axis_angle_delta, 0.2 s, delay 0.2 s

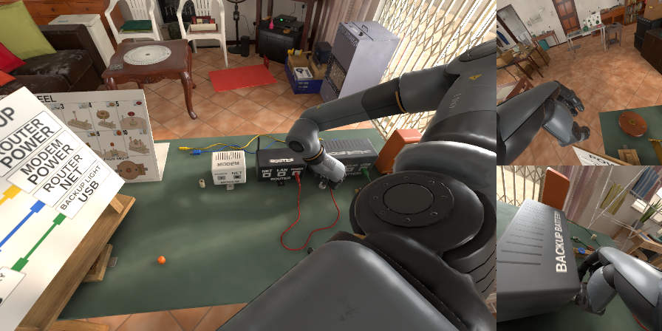R 307 -501 35, 5 -16 -99, -88 -47 3, 0, tips 13 37 107, 24 51 110, 6 43 71, -13 40 63. L 456 404 499, 27 -13 -95, -18 -98 9, 30, tips 17 -23 123, 26 -70 124, 6 -70 124, -15 -70 121. Base. Head -35 50. Camera 110 -42 614, 53 -37 -76, -57 -82 0

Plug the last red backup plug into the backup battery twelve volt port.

right position: -0.1 0.1 -0.1; rotation: 0.18 -0.98 0.02 0.8; thumb: 0.5 0.7 -0.3; index: -0.1 -1.1 -0.7; middle: 0.0 0.0 -0.1; ring: 0.0 0.0 -0.1
left position: 0.3 -0.2 0.0; rotation: 0.49 0.87 0.01 0.2; gripper: 3.1; thumb: 0.0 0.0 0.0; index: 0.0 0.0 0.0; middle: 0.0 0.1 0.0; ring: 0.0 0.0 0.0
base: 0.0 0.0 0.1
head: 0.2 -0.1
